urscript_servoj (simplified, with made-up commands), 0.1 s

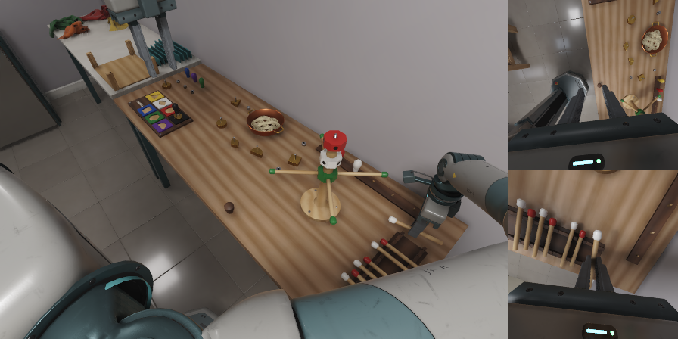R joints 92 49 -123 71 -77 61 113, 671 -483 94, 0 0 -100, 100 -8 0, 11. L joints 128 42 -104 109 120 -93 136, 521 210 498, 0 0 -100, 95 -31 0, 44. Torso joints 767. Base. Camera 113 -325 803, 56 39 -74, 52 -85 -5
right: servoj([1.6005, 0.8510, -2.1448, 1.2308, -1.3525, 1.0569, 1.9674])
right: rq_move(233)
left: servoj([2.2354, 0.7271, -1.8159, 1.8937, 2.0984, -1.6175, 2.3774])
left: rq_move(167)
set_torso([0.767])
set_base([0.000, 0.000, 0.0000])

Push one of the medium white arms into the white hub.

right: servoj([1.6917, 0.8963, -2.1186, 1.3581, -1.3902, 1.1422, 1.5902])
right: rq_move(255)
left: servoj([2.2341, 0.7271, -1.8165, 1.8939, 2.0969, -1.6164, 2.3775])
set_base([0.000, 0.000, -0.0003])
